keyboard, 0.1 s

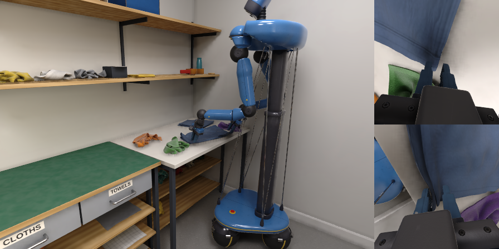R 376 535 1865, -39 89 25, -57 -44 69, 24. L 55 541 1610, -24 93 27, 60 36 -72, 18. Base. Camera 1383, 0 25 97, 100 -1 0

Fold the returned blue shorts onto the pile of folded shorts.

R> a1 r5 w4 k1 e3 z26 L> d3 r5 q3 l1 z32
